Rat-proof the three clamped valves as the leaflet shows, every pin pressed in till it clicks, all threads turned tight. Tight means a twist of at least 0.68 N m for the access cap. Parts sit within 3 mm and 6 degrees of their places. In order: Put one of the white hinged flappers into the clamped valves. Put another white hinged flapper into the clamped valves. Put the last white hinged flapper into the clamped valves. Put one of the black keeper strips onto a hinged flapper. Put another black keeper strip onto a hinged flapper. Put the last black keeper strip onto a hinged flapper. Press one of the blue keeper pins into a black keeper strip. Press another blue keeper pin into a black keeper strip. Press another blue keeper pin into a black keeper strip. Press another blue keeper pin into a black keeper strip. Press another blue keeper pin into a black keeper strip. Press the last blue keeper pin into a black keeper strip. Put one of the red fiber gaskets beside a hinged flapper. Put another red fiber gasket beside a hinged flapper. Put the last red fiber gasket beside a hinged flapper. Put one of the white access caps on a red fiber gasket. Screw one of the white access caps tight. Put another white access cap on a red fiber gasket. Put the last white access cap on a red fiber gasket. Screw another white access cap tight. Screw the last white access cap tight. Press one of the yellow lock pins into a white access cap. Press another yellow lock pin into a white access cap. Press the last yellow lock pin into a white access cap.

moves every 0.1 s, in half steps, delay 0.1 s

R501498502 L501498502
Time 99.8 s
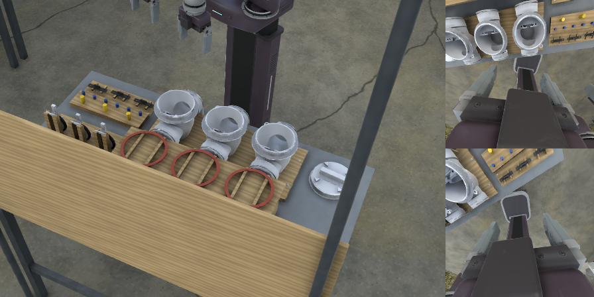C550 R440808662500600499428500569094e460698702 L486796607500600501428500569094e524695645

R501504502 L501504502
R501518502e500518500 L501516502e500518500
R501530502e501532502 L501530502e501532502
R501530502e503534505 L501530502e502536504
R501518502e502520504 L501518502e501522502
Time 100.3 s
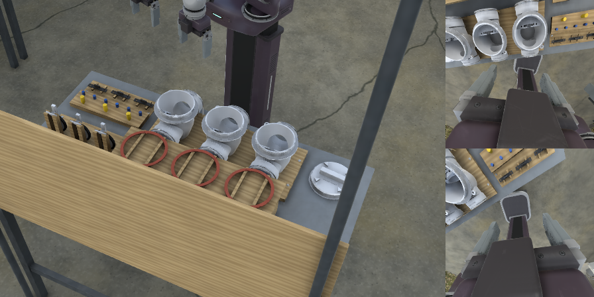C550 R440813661500600499428500569094e460703702 L486801607500600501428500569094e524700645

hold
hold
hold
B504501505
B515502516
B529504532
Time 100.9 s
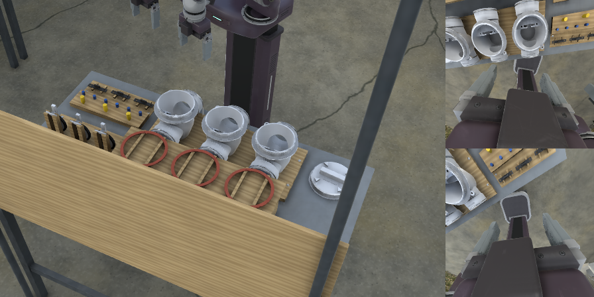C550 R440814660500600499427500568094e459704699 L486802607500600500427500568094e524701643

B542507547
B552510558
B557511564
R503498496 L503500496 B558510564
B553509560
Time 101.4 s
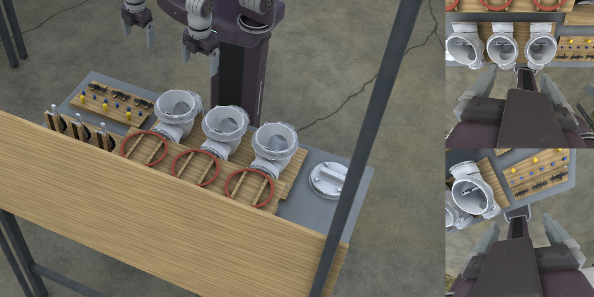C550 R437814625500600499415500553094e448704665 L492802580500600501416500554094e522701623

B544508550
B533506538
B519503522
hold
hold
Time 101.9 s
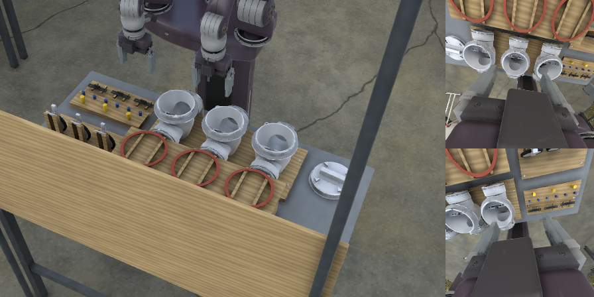C550 R439814599500600500409500541094e445704646 L500802563500600501409499541094e524701613

hold
hold
hold
hold
hold
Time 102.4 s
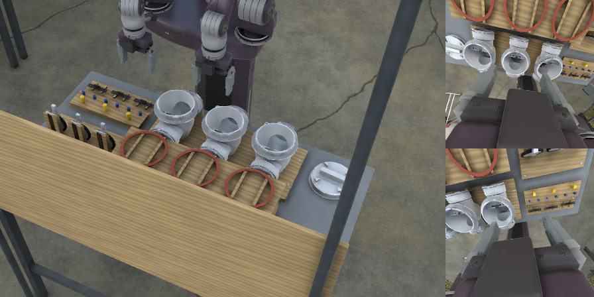C550 R439814600500600499409500541094e445704645 L500802564500600501409500541094e524701612

hold
hold
R481502503500490500500 L518502492500488500460
R459508500500476500460 L538508477500474500460
R435518497500464500460 L558518464500458500460
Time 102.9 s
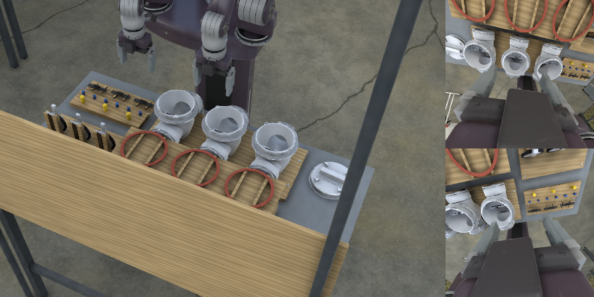C550 R438814600500600499408500539094e444704645 L502802563500600501408500539080e524701611

R418524497500454500460 L572526453499446498476
R409530497500446500474 L581530448499440498500
R406532499499444503500 L584534449497438499500
R404534500499444503500 L585536451497438499500
R404534500499444503500 L585536451499438498500
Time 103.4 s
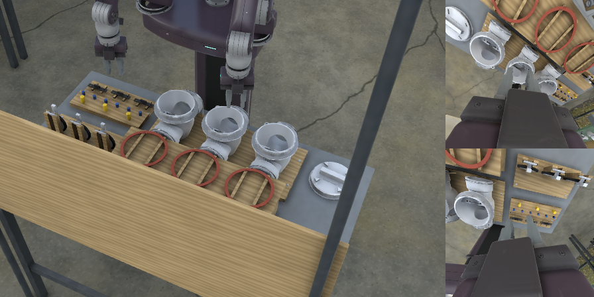C550 R415822599501600499400501494029e431710637 L522810550499600501401499488030e530706598

R404536500499444503500 L585536451499436498500
R404538500499444503500 L584538449497438499500
R406538499499444503500 L580540451496440497500
R406536499499444503500 L576538456498442496500
R404538500499444503500 L566534462499448498500
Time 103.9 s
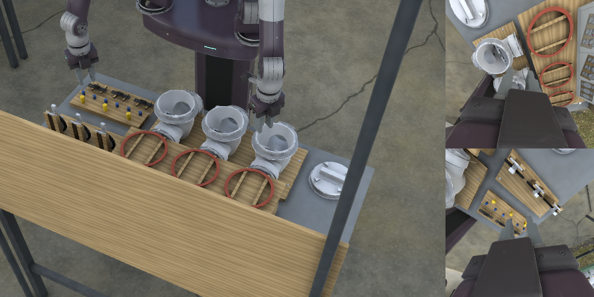C550 R393831599501600500413500451029e418718632 L540819538499600501419499442030e538713587

R406538499499444503500 L553530468497458499500
R410540499498446501500 L540524478497470499500
R416538501498450501500 L527516487499478498500
R430538502499458503500 L515508494
R451538502499466503500
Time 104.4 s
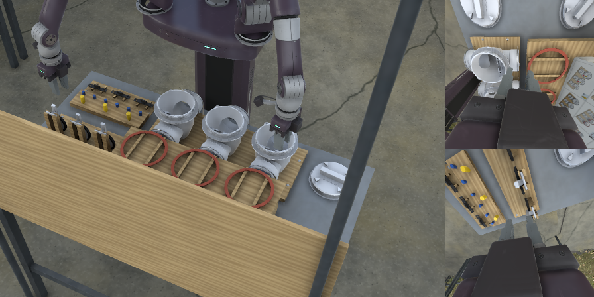C550 R368842598501600500449500414029e400733629 L553827529499600501444500417030e545721578

R473534501499480503500
R489526501
R498514501
R501504502
hold
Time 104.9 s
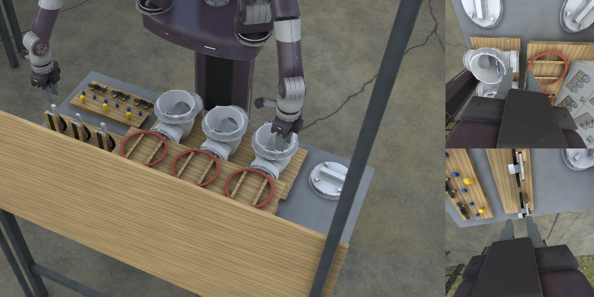C550 R363849598500600500459500409029e397739628 L553827529500600500444500417030e545721578

hold
hold
hold
R499496503 L499496503
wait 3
R501514502
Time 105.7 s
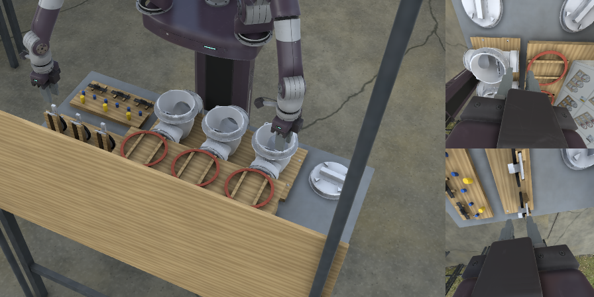C550 R362849598500600500459500409029e397738628 L553827529500600500444500417030e545721579

R499530503
R497540504
R496538505
R497534504
R499528503
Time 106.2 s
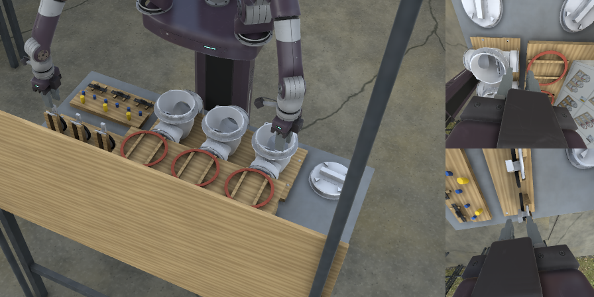C550 R362856598500600500459500409029e395744626 L553827529500600500444500417030e545721579

R501524502
R503518501
R503510501
R501502502
hold
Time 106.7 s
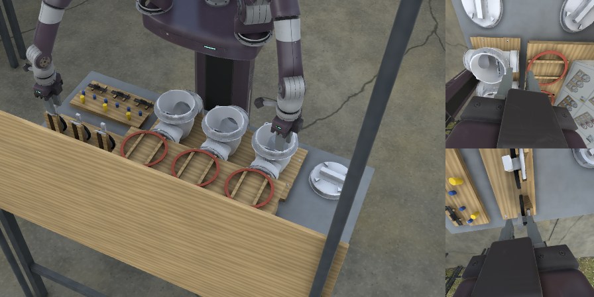C550 R362862598500600500459500409029e393749625 L553827529500600500444500417030e545721579

R499498503500500500470
hold
hold
hold
hold
hold
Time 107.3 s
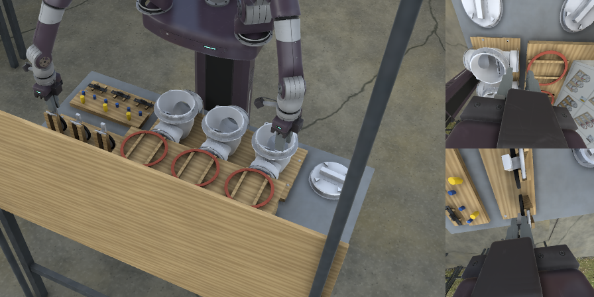C550 R362862598500600500459500409008e393749625 L553827529500600500444500417030e545721579

R501478502
R501456502
R503428501 L502498504
R505410502
R513394502
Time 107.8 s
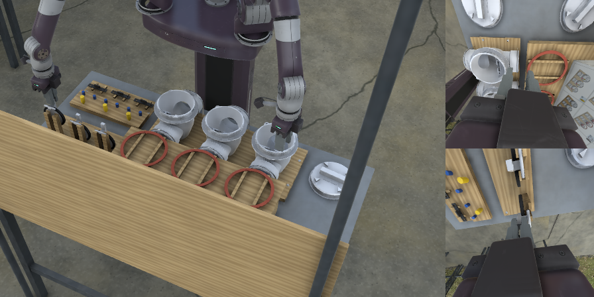C550 R362849598499600500459500409008e397739628 L553827530500600500444500417030e545721579

R519388501
R530388501
R545398503
R571424504
R594454505
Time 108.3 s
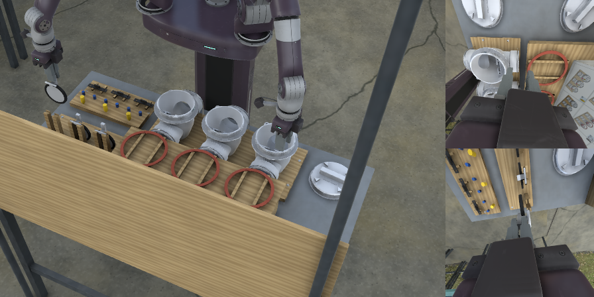C550 R372823599499600500459499409008e410720635 L553827530500600500444500417030e545721579

R610478505
R615492505
R615498505
R618500506
R618498506
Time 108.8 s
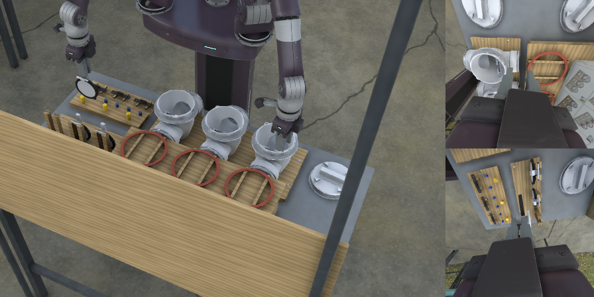C550 R401821599499600500459499409008e426711638 L553827529500600500444500417030e545721579

R616498507
R616498507
R616500507
R615500505
R615498505
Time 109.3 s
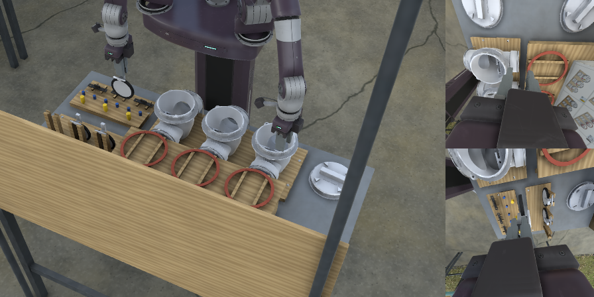C550 R428821600499600500459499409008e438708639 L554827530500600500444500417030e545721579

R616498507
R616500507501500497500
R613506506
R609520506
R584552504
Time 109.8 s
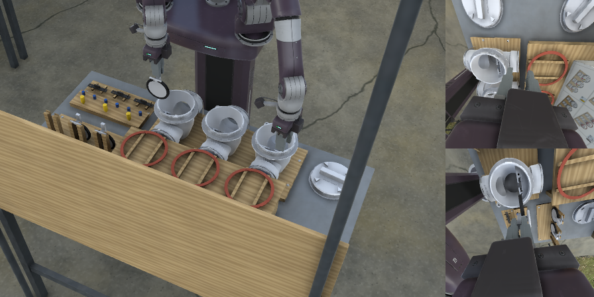C550 R461823600499600500459500409008e454708639 L554827530500600500444500417030e545721579

R557582503
R528594505499500498500
R512588505e528556434
R505576504e521554443
R502566504e515550453
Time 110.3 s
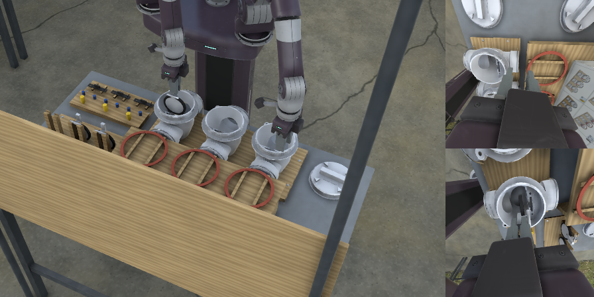C550 R469844600500600500459500409008e463722623 L553827529500600500444500417030e545720578

R499554503e510544465
R499536503
R497518504
hold
hold
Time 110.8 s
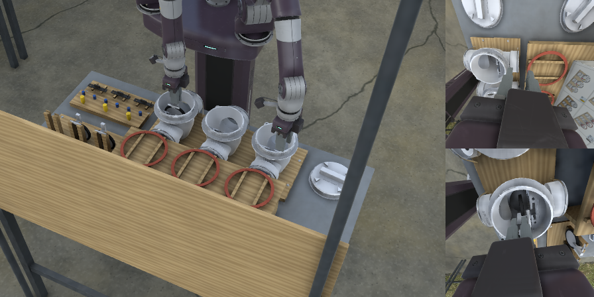C550 R469853600500600500459500409008e464728617 L554827529500600500444500417030e545721579

L499498503
R500500500
R498512492
R493522483
R491526484499500498500
R494522489
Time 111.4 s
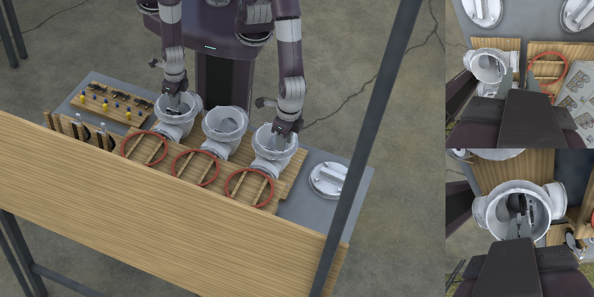C550 R468857597500600500459500409008e464732614 L554827529500600500444500417030e545721578

R498520496
R498518501
hold
hold
hold
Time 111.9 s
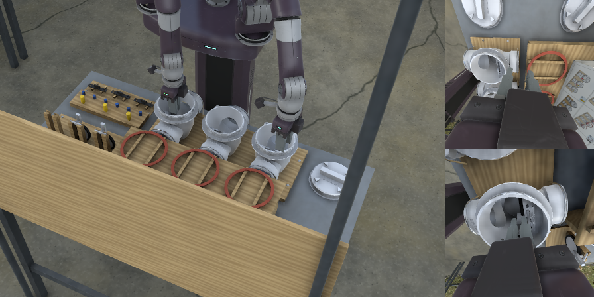C550 R468861597501600500459500409008e464736612 L554827529500600500444500417030e545721579

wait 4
R498500505500498500513
hold
R500498504
hold
hold
hold
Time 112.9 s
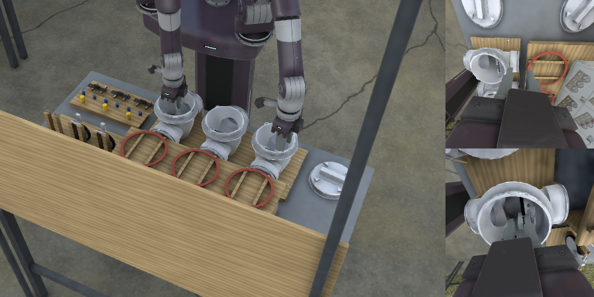C550 R468861597501600500460500408021e464736612 L554827529500600500444500417030e545721578

hold
R499480503
R496456502
R487430501
R472418499500502500508
R448422497
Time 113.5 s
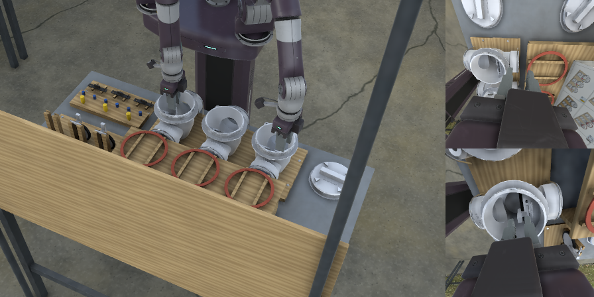C550 R466851597501600499460500408021e460725619 L554827529500600500444500417030e545721578

R422438495501500502500
R402460492
R394478490
R389490490
R389496490
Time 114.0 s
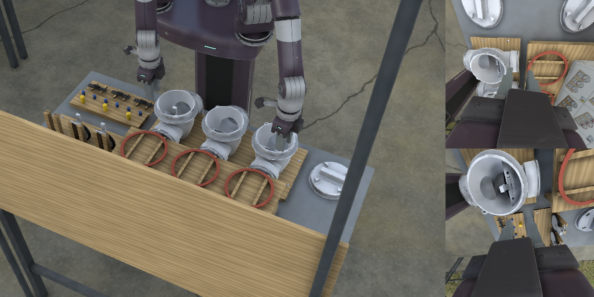C550 R444839594501600499460500409029e444718624 L554827529500600500444500417030e545721578

R390500492501500502500
R389502493
R388504491
R388506491
R389510490
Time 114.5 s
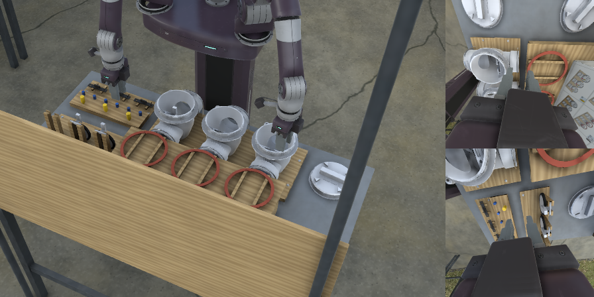C550 R416839591501600500460500408029e427722623 L554827529500600500444500417030e545721578

R389512490
R397516491
R407520492
R425524496
R444528499
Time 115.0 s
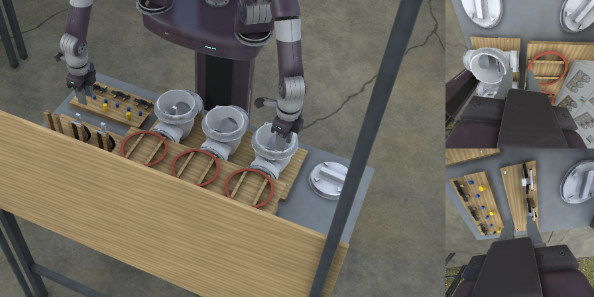C550 R392842589500600500460500409029e414728622 L553827529500600500444500417030e545721579

R467528498498502501500
R487526501
R498516501
hold
hold
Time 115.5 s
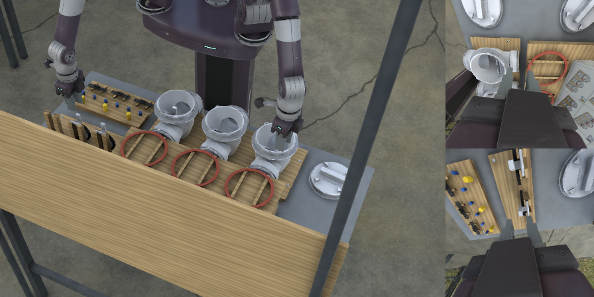C550 R384849588500600500459500409029e409735621 L553827529500600500444500417030e545721579

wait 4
R500498500
hold
hold
hold
R501514502
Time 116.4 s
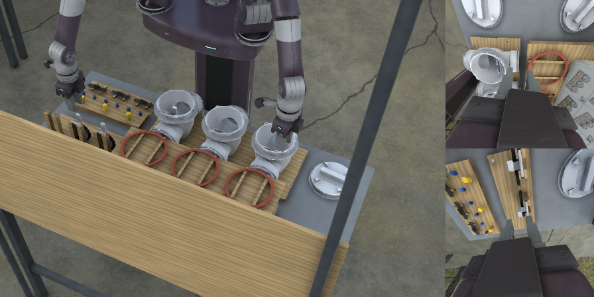C550 R384849588500600500459500409029e409735620 L553827529500600500444500417030e545721579

R501530502500498500500
R501538502
R500536500
R501532502
R501528502
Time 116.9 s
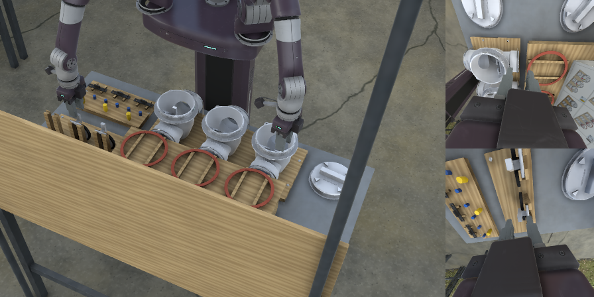C550 R384856588500600500460500409029e407740618 L553827529500600500444500417030e545721579

R501524502
R499518503
R499510503
hold
R501498502
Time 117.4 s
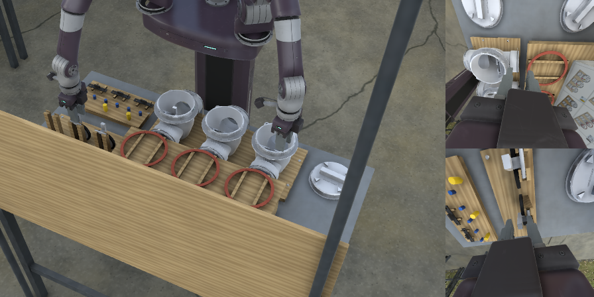C550 R384862588500600500460500409029e406745616 L553827529500600500444500417030e545721579

R501498502500500500470
hold
hold
hold
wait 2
R499480503
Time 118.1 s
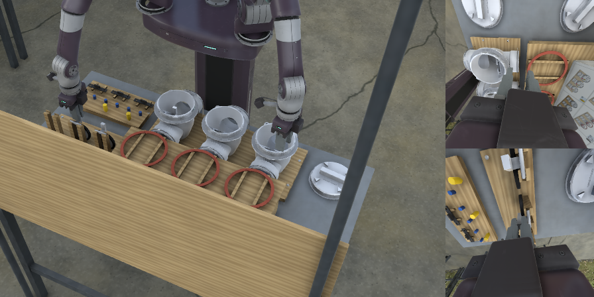C550 R384862588500600500460500409008e406745616 L553827529500600500444500417030e545721579

R501456502
R503430501
R505412502
R507396501
R514390501
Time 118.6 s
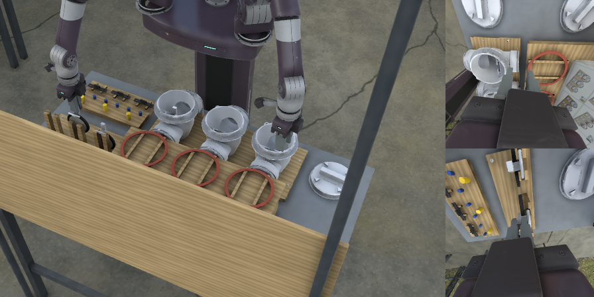C550 R385847588500600500460499409008e411731622 L553827529500600500444500417030e545721579

R523388501
R535394501
R564422499502500499500
R590452498
R606480498
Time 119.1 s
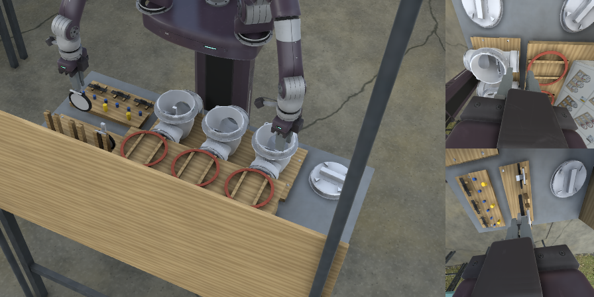C550 R393824587499600500460499409008e421718629 L553827530500600500444500417030e545721579

R613492497
R614498499
R614498499
R614500499
R614500499
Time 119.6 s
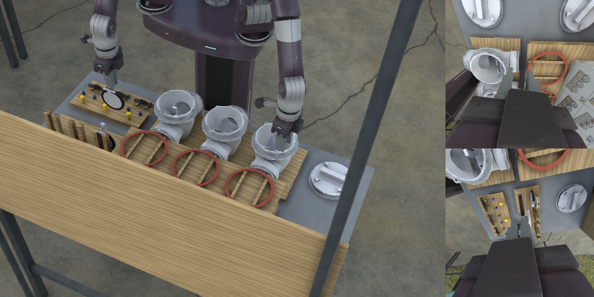C550 R425821586499600500459500409008e439712631 L554827529500600500444500417030e545721578

R614498499
R614498499
R615500498
R614500499
R614498499
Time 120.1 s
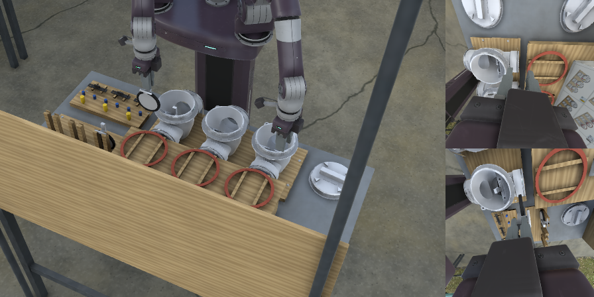C550 R452821584499600500460500409008e450712630 L554827529500600500444500417030e545721578

R614498499500500500500
R613500497
R614500496
R615500498
R614500499
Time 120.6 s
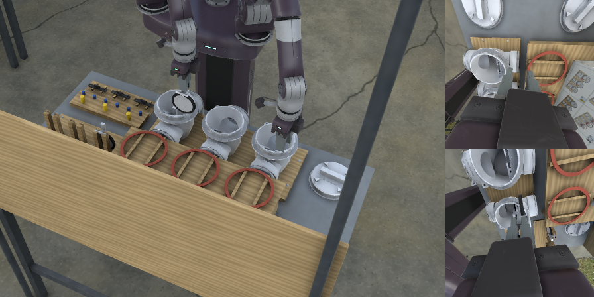C550 R481821583499600500460500409008e465715629 L554827529500600500444500417030e545721578

R611508498
R604522498
R578556500
R549584502
R524594503
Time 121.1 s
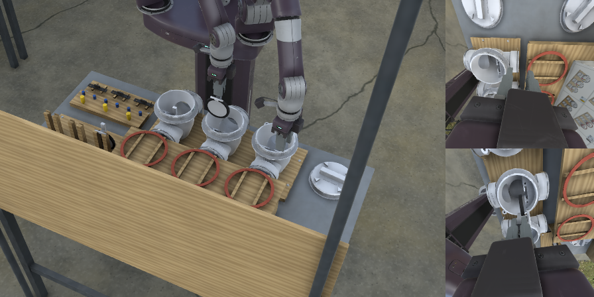C550 R508827582499600501460500409008e480723625 L554827529500600500444500417030e545721579

R508590502
R502578504
R500566504
R500550504
R497536504
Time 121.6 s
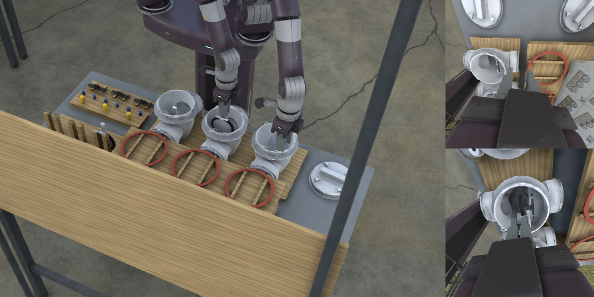C550 R511850582500600501460500409008e487739617 L554827529500600500444500417030e545720579

R497518504
hold
hold
R499498503
hold
R498504496
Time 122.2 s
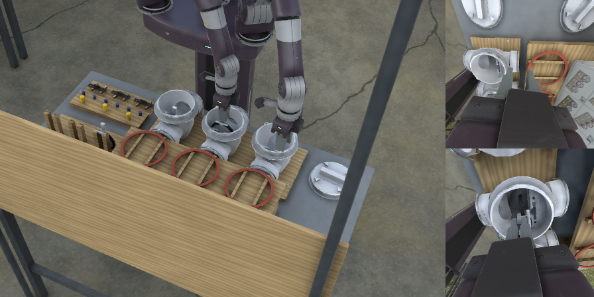C550 R511853582500600500460500409008e487741616 L554827529500600500444500417030e545721579

R495516487499500498500
R494522481
R496522484
R496520493
R497518499
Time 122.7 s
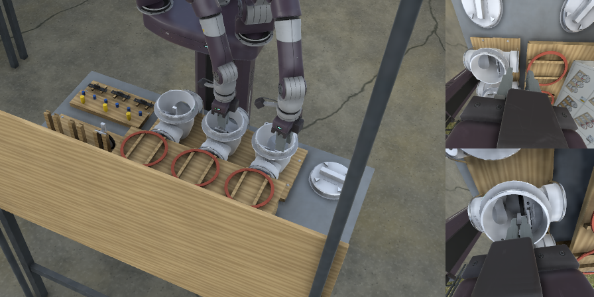C550 R510859578500600500460501409008e487746613 L554827529500600500444500417030e545721579

R499514503
hold
hold
hold
R497498504500500500513
hold
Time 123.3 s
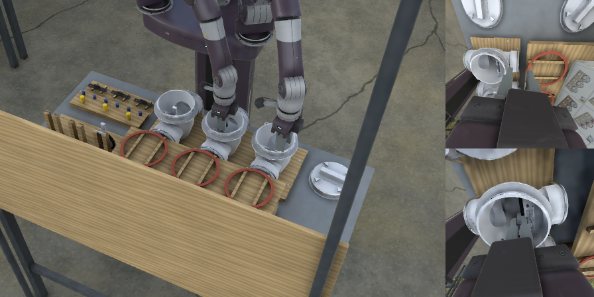C550 R510861578500600500459500409008e487747613 L554827529500600500444500417030e545720579

R499498503
hold
hold
hold
R499478503
R495454503
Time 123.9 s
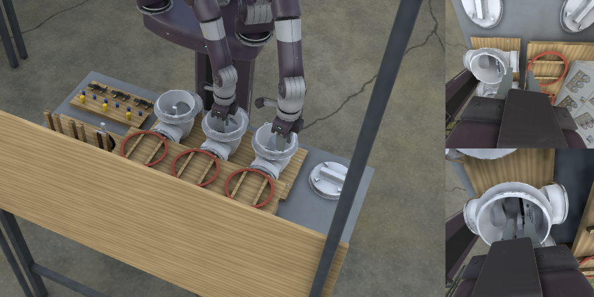C550 R510861578500600500459500409021e487747613 L554827529500600500444500417030e545721579

R481428503
R463416502500500500508
R435424502
R408444503
R392466503
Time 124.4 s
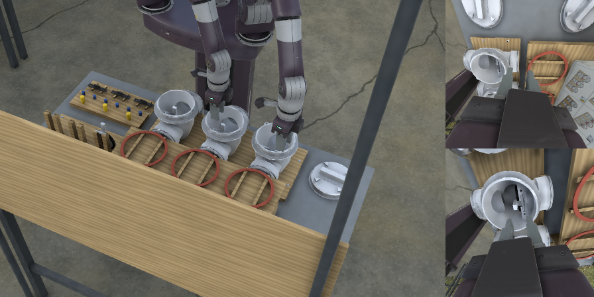C550 R503844578501600499460500409029e480733617 L554827530500600500444500417030e545721579

R386480501
R385490502
R383494503e437480489 Le502504499
R385498502
R383500503
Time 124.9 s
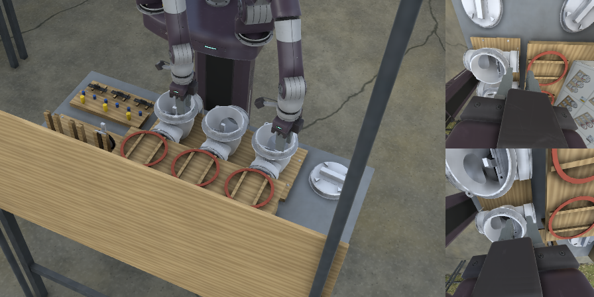C550 R471839578501600500460500409029e460724616 L554827529500600500444500417030e545721579

R383502503
R383502503
R385504502
R385506502
R382508501
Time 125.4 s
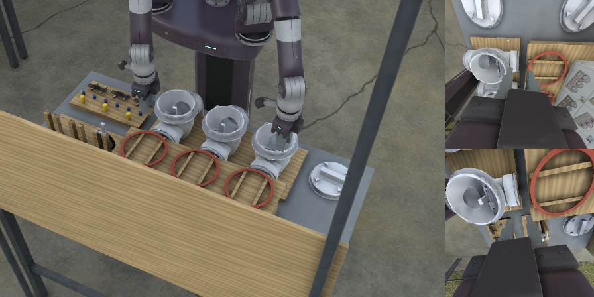C550 R442840578501600500460500409029e442725616 L554827529500600500444500417030e545721579

R385512502
R391514501
R398516501
R415520503
R436524504
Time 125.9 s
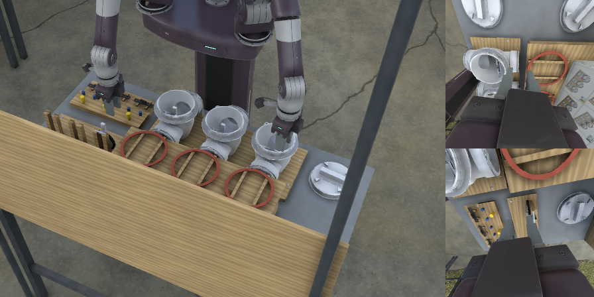C550 R414843577501600500459500409029e426730615 L554827529500600500444500417030e545721579

R463526502
R483526502500500500500
R495518503
hold
hold
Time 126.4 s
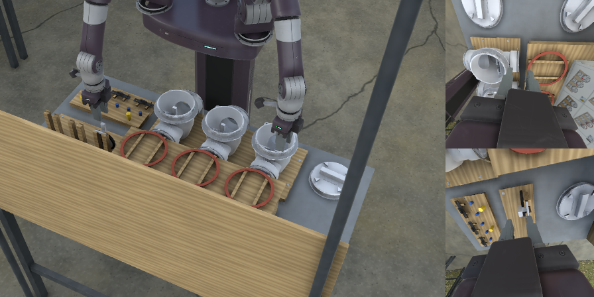C550 R407849578501600500460500409029e422734613 L554827529500600500444500417030e545721579

hold
R500512500
R500528500
R500538500
R500536500499500503500
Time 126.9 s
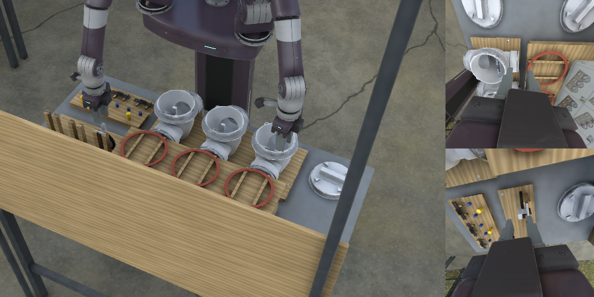C550 R407853577501600500459500409029e422736612 L554827529500600500444500417030e545721579

R500530500
R501526502
R501522502
R499520503
hold
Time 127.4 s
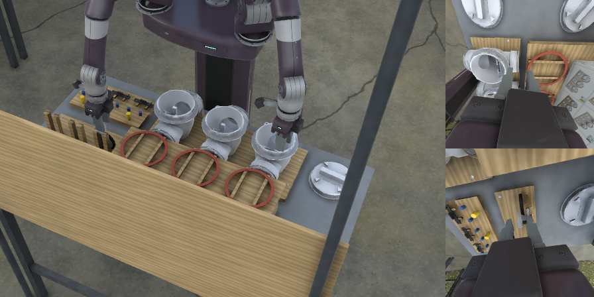C550 R408861577499600500459500409029e421743609 L554827529500600500444500417030e545721579

R499502503
hold
R501500502500500500470
hold
R499498503
